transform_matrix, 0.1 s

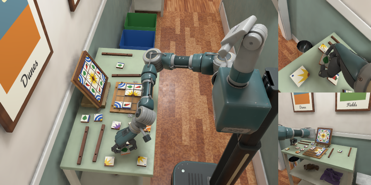R 482 125 43, -4 14 -99, 95 32 1, 24, tips 17 20 107, 17 74 107, 7 45 63, -10 42 57, -22 41 51. Base. Camera 357 698 1105, 7 -67 -74, -100 -9 0
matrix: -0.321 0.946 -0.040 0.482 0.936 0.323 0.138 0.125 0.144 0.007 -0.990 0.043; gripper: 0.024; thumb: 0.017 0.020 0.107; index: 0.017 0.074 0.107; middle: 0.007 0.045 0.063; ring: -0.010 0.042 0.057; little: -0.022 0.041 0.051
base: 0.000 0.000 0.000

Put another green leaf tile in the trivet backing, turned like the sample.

matrix: -0.478 0.876 -0.064 0.481 0.866 0.482 0.131 0.106 0.145 0.007 -0.989 0.047; gripper: 0.009; thumb: 0.017 0.030 0.104; index: 0.018 0.064 0.105; middle: 0.007 0.044 0.063; ring: -0.011 0.042 0.056; little: -0.021 0.040 0.052
